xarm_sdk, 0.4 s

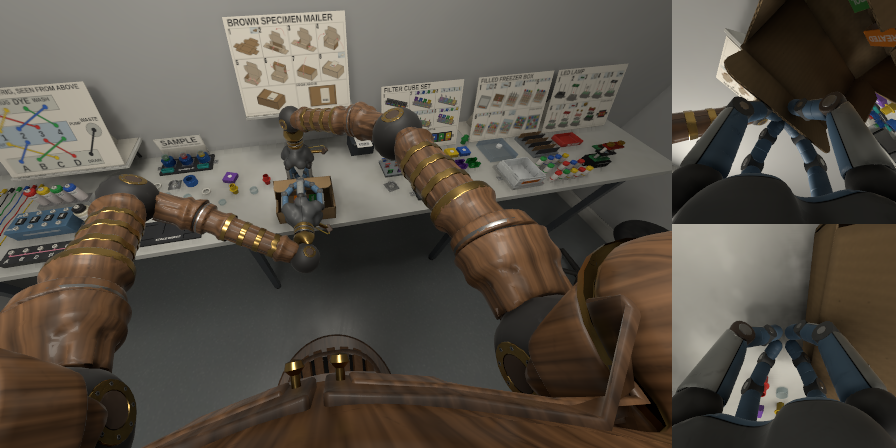R 846 43 59, 2 0 -100, -70 72 -1, 14, tips 0 -17 179, 16 -1 178, 0 17 179, -17 -1 178. L 669 31 207, 100 -2 -1, -1 0 -100, 11, tips 0 21 177, 11 -1 171, 0 -9 170, -11 -1 171. Base. Head -8 56. Camera 110 -9 769, 56 -8 -83, -14 -99 0
right.set_servo_cartesian([845.6, 42.9, 59.0, -179.5, 0.7, -135.7])
right.set_gripper_position(60)
right.move_thumb(0.0, -16.6, 178.8)
right.move_index(16.1, -0.6, 178.0)
right.move_middle(-0.2, 16.7, 178.8)
right.move_ring(-16.7, -0.5, 178.5)
left.set_servo_cartesian([668.6, 31.1, 207.2, -90.3, 0.0, -91.1])
left.set_gripper_position(48)
left.move_thumb(0.0, 21.2, 176.6)
left.move_index(11.1, -0.9, 170.8)
left.move_middle(0.0, -9.4, 170.3)
left.move_ring(-11.0, -1.0, 171.3)
base.move(0.0, 0.0, 0.0)
head.move(-7.9, 55.5)

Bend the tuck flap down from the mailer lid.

right.set_servo_cartesian([845.3, 43.0, 58.9, -179.4, 0.8, -135.8])
right.set_gripper_position(61)
right.move_index(18.1, 0.4, 178.6)
right.move_middle(-0.1, 17.1, 179.0)
right.move_ring(-17.0, -0.5, 178.7)
left.set_servo_cartesian([675.2, 31.8, 218.1, -99.8, -0.1, -90.9])
left.set_gripper_position(158)
left.move_thumb(0.0, 29.0, 178.8)
left.move_index(29.3, -0.1, 178.6)
left.move_middle(0.1, -28.4, 178.5)
left.move_ring(-29.3, 0.2, 178.7)
base.move(-0.1, 0.0, 0.0)
